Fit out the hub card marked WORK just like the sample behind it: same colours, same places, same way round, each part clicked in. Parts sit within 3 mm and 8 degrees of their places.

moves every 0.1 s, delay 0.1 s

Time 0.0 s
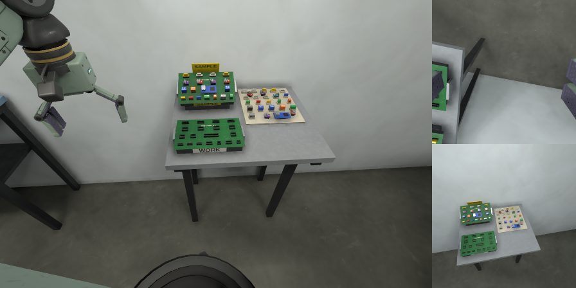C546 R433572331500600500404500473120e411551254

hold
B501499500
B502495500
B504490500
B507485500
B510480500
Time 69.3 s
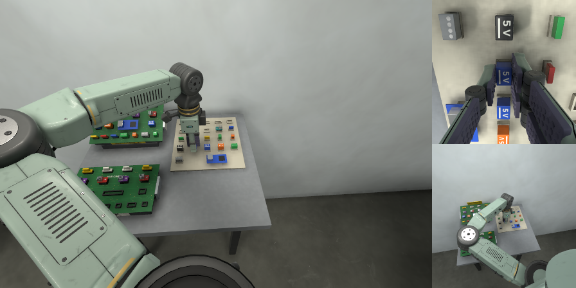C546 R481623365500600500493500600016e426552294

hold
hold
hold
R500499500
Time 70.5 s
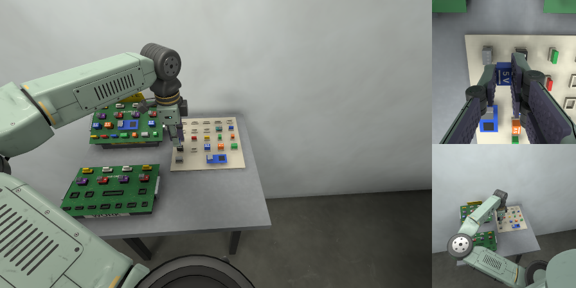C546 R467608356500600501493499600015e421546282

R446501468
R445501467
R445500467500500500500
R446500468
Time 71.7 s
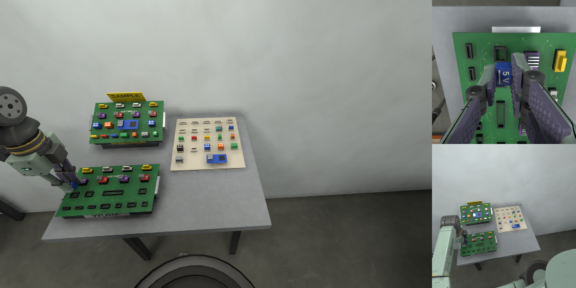C546 R403611317501600501493499600015e412555228

hold
R500501500
hold
hold
R500502500
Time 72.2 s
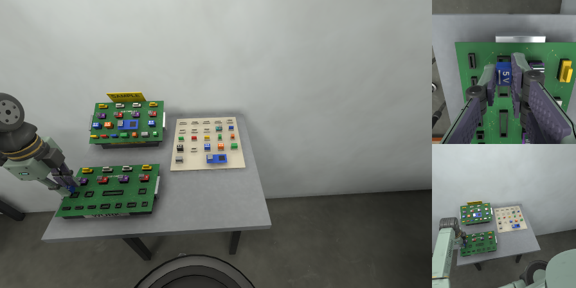C546 R402613317500600501493499600015e412557227

R500505500
R500508500
R500510500
R500510500
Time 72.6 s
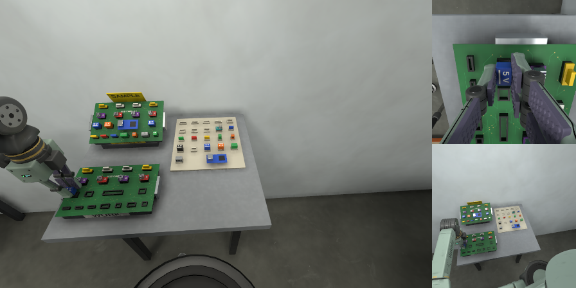C546 R402616317500600500493500600015e411557227

R500509500500499500500
R500506500
R500501500
R500500500
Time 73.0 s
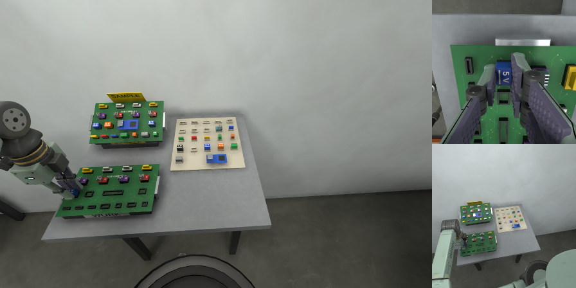C546 R402617317500600500493500600015e411558227

hold
hold
R500500500500500500514
R500500500500500500507
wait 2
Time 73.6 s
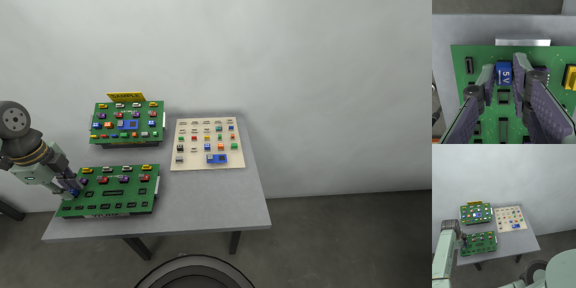C546 R402617317500600500493500600022e411558227

R500496500
R500490500
R504486502
R511486505
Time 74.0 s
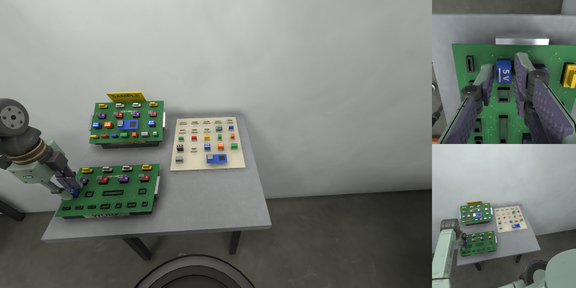C546 R402615317500600500493500600022e411557227

R522489511
R535495517
R547499522e497497524
R553500525
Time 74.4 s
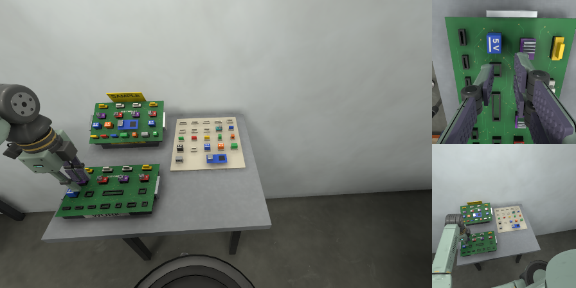C546 R411611321500600500493500600022e412554231

R553500525
R553500525
R555500526
R554500525
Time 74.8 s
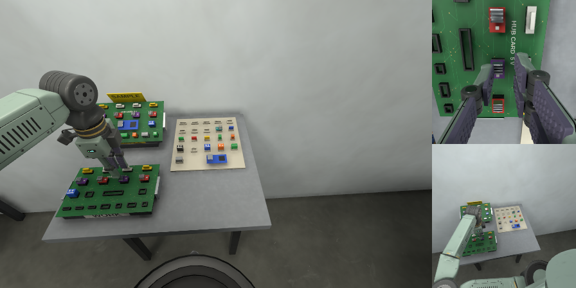C546 R434611332499600500493500600022e411551245

R555500526
R554500526e510496547
R553500525
R555500526
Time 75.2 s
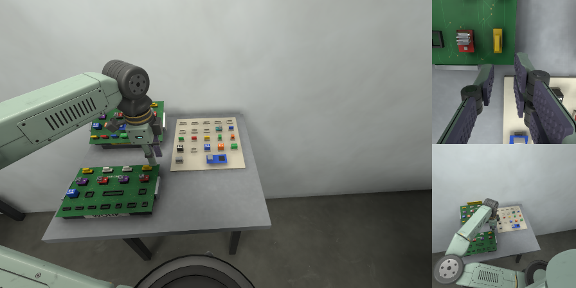C546 R454611342499600500493500600022e414548264

R554500526
R554500526
R554501526
R555503526501501499500e530502546
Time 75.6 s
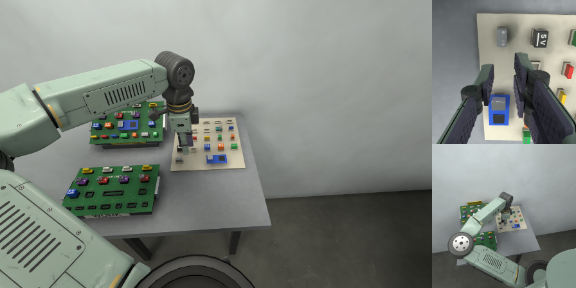C546 R480611355500600500492500600022e423546285

R548507522e528507540
R542513519
R528515514
R515512507
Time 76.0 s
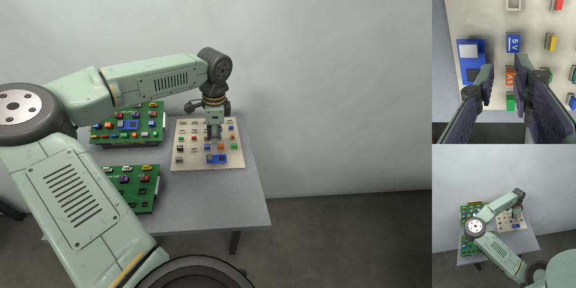C546 R501614365500600500493500600022e435547303

R504507502
hold
R499501501500500500500
hold
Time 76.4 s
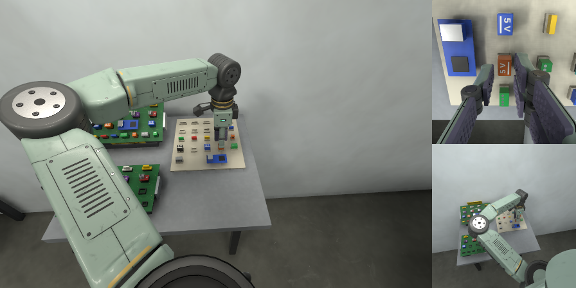C546 R506618367500600500493500600022e438549307

R500500500
R500504500
R500511500
R499514500
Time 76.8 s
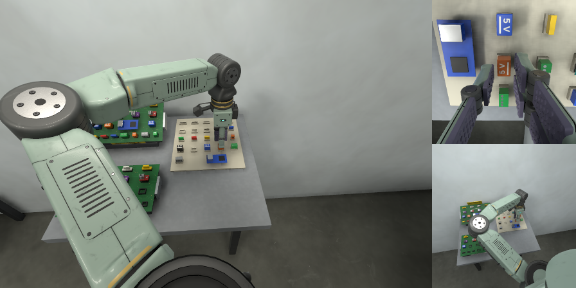C546 R505618367500600500493500600022e438549307

R499511500
R500505500500500500478
hold
hold
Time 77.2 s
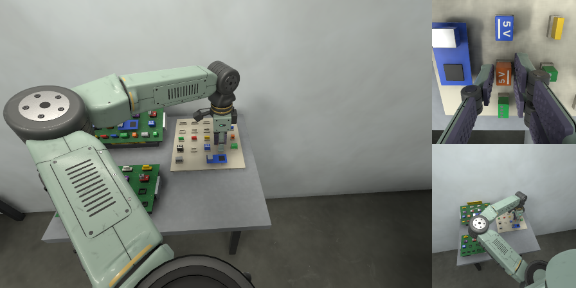C546 R505623367500600500493500600022e438551307

hold
hold
hold
hold
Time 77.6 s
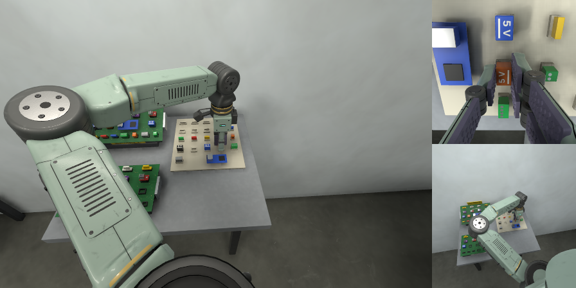C546 R505623367500600500493500600015e438551307

hold
R500497500
R500490500
R496480498500504500500
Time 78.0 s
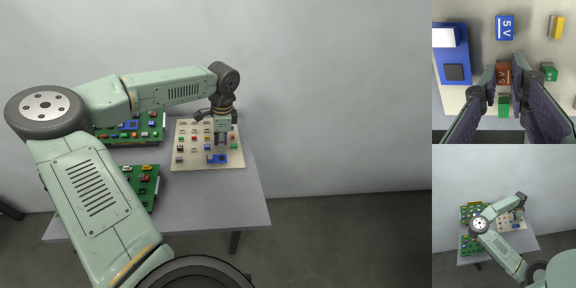C546 R505623367500600500493500600015e438551307

R490469495500510500500
R479469489500520500500
R467478482500532500500
R457489478499540500500
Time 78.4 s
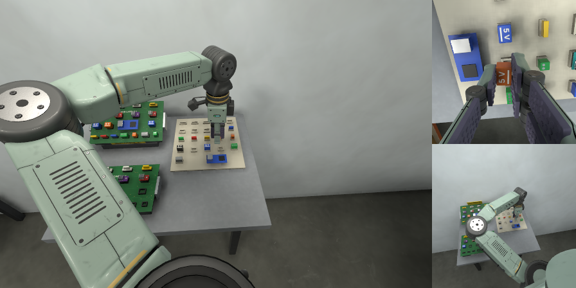C546 R501611364500600501509499600015e435547302

R452496476499545501500e467517464
R452500475499546501500
R452501475499546500500
R451500474499547500500
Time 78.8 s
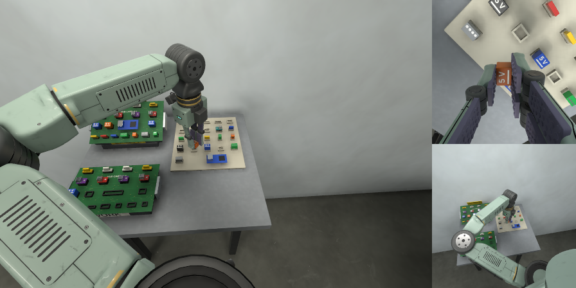C546 R481608354500600501567499575015e421552286

R452500475500547500500
R451501475500548501500
R451501475499547501500e486512457
R452500475499547501500e491503458
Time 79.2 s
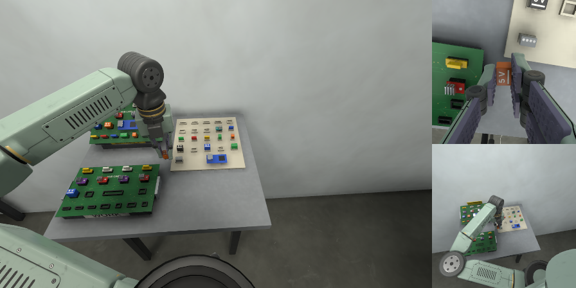C546 R463608345501600501597499523015e412561267

R452500475499547500500e493498454
R453500475500546500500e497496457
R451501475500548500500e498502459
R451501475500548501500e501498462
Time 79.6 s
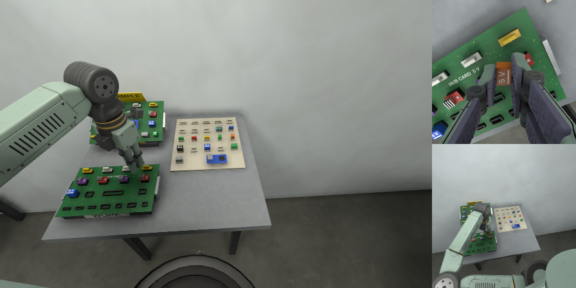C546 R440608332501600500585499448015e409561248

R452501475500547501500e502501466
R455504476500544501500e503500469
R462510481500537500500e503501475
R473512487499527500500e502502484
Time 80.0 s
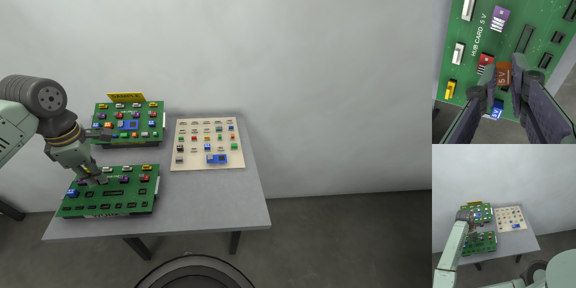C546 R422609322500600500540500408015e409562232

R486511492499515500500
R495506497500506501500
R499503500
hold
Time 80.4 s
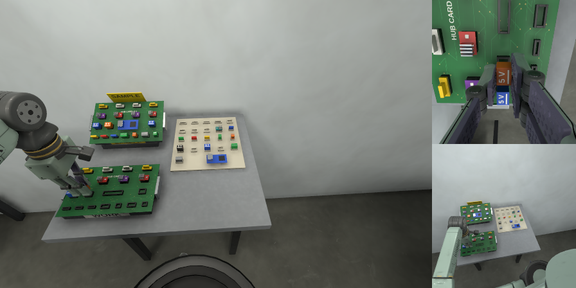C546 R412613317500600500508500400015e410563228

hold
hold
R500502500
R500505500
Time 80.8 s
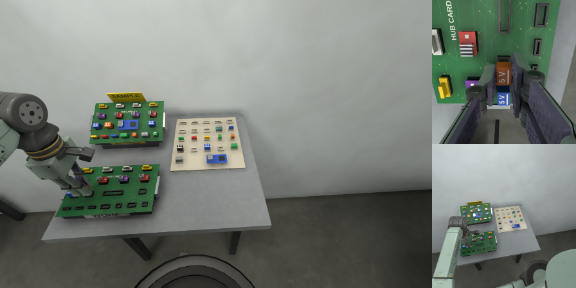C546 R412614317500600500507500400015e410564228

R501507500500501500500
R500508500
R500509500
R500509500
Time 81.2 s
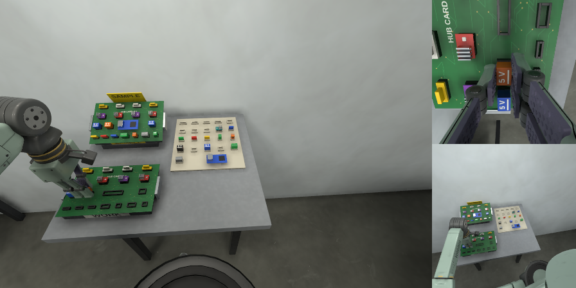C546 R412617318500600500506500400015e410565228

R500505500
R500501500
R500500500
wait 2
R500500500500500500514
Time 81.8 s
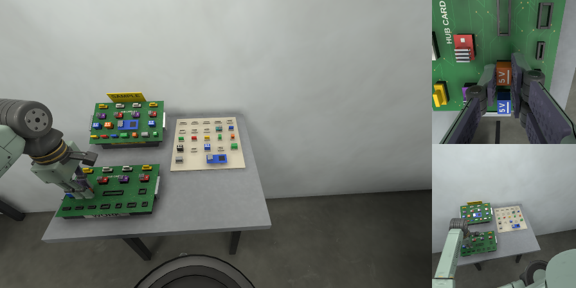C546 R412617317500600500506500400015e410565228

R500500500500500500507
hold
hold
R500496500
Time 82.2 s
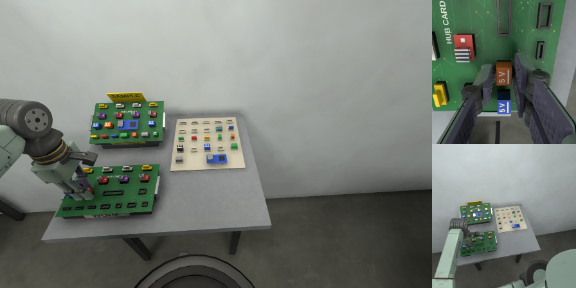C546 R412617317500600500506500400022e410565228

R500490500
R504486502
R510485506
R522489513
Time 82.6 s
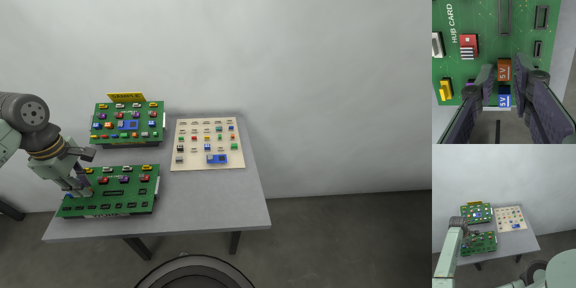C546 R413613318500600500507500400022e410564228

R535495521
R547499528
R553500531
R554500532
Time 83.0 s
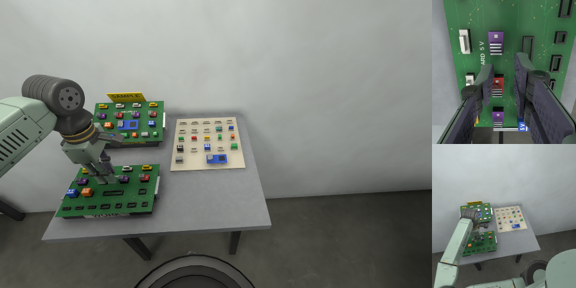C546 R430611328500600500506500400022e409560238

R555500532
R557500533
R557501533
R555501532
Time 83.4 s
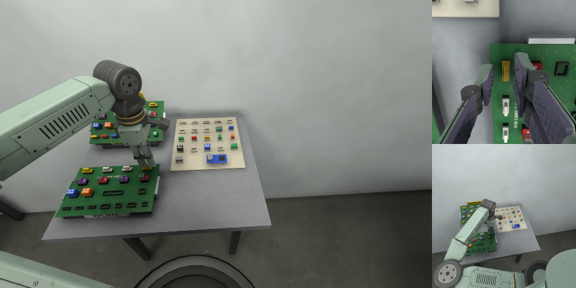C546 R451611340500600499506499400022e411556260

R555500533
R556501533
R556503533
R550507529
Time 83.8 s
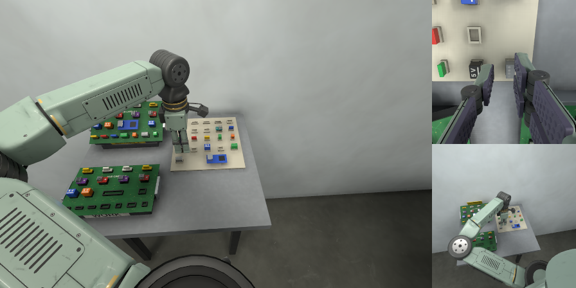C546 R477612356500600499506499400022e419554284

R541513524
R528515517
R513512508
R504508503
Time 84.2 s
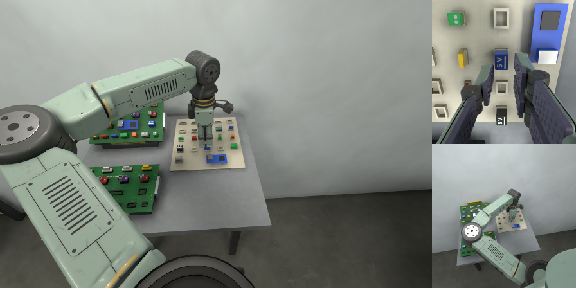C546 R493617366500600499506499400022e430555300

hold
hold
hold
R500507500
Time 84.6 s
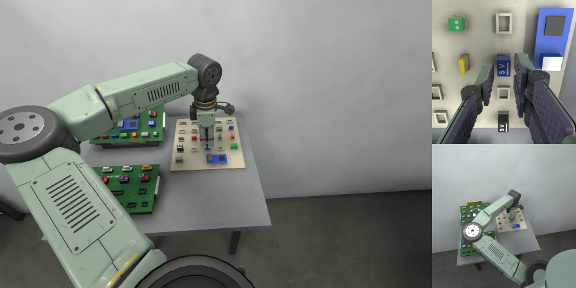C546 R493618366500600500506500400022e430556302

R501513500
R501513500
R500508500501500500478
hold
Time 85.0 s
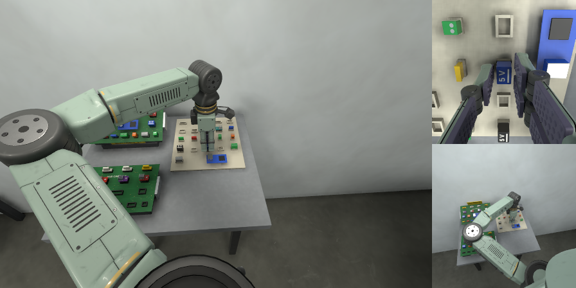C546 R494622366500600500506500400022e430558302

R500501500
hold
hold
hold
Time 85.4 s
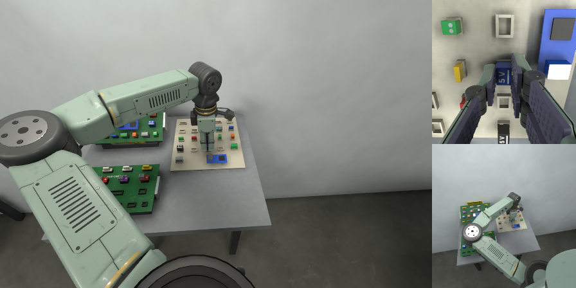C546 R494623366500600501506501400015e430558302

hold
hold
R500499500
R500494500
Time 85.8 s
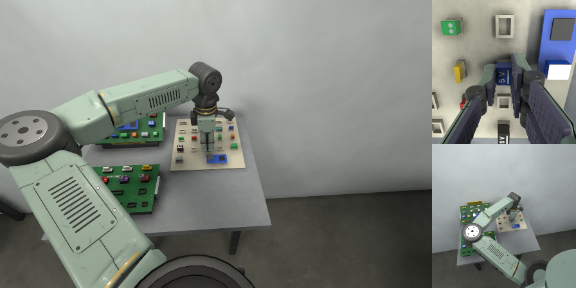C546 R494623366500600501506501400015e430558302

R499486499
R494474494
R487467488
R477472476
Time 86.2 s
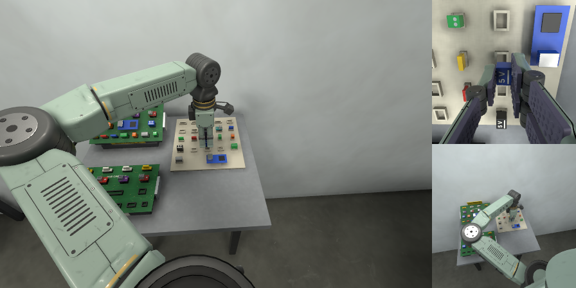C546 R493617365500600501506501400015e429555300

R467483466
R460492460
R458498458
R456501456
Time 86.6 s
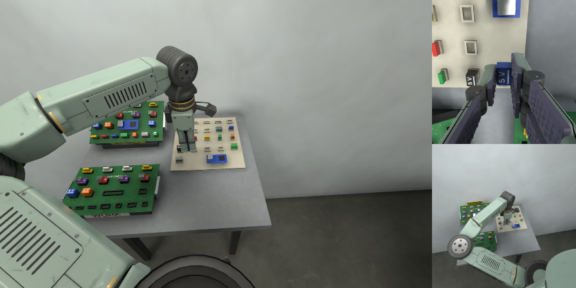C546 R478608350500600502506502400015e420552284

R457501456498499500500
R457501456
R458503458
R464508464
